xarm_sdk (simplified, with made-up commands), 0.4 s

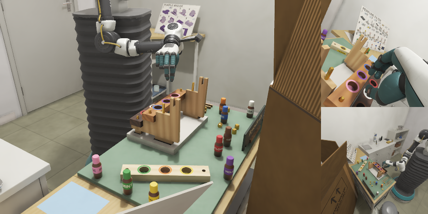R 364 -455 180, 7 -47 -88, -1 -88 47, 18, tips 16 32 123, 23 65 125, 6 65 124, -10 40 65, -22 39 59. Base. Camera 547 -1372 513, -21 88 -43, 97 23 0
arm.set_servo_cartesian([364.2, -455.4, 180.4, 151.8, -3.8, 1.1])
arm.set_gripper_position(162)
arm.move_thumb(15.6, 31.5, 123.3)
arm.move_index(23.2, 64.7, 124.7)
arm.move_middle(6.1, 65.0, 124.5)
arm.move_ring(-9.9, 40.2, 65.5)
arm.move_little(-21.5, 39.0, 58.9)
base.move(0.0, 0.0, 0.0)

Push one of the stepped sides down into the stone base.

arm.set_servo_cartesian([410.0, -450.8, 187.1, 164.8, -2.9, -12.5])
arm.set_gripper_position(220)
arm.move_thumb(15.1, 26.4, 123.9)
arm.move_index(22.9, 66.6, 125.2)
arm.move_middle(6.9, 66.9, 125.0)
arm.move_ring(-9.8, 40.2, 66.6)
arm.move_little(-21.5, 39.0, 59.9)
base.move(0.0, 0.1, 0.0)
